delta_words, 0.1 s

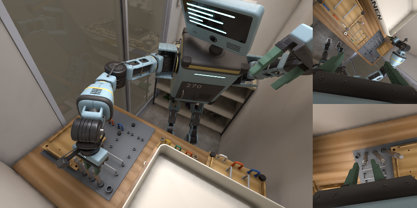R -183 582 221, -8 98 -16, -89 0 45, 34. L 323 197 333, -43 90 -1, -89 -42 -17, 110. Base. Camera 780, 7 70 71, 100 -10 0

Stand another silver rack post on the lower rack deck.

R right 1 down 7 near 1 L right 0 B500500500
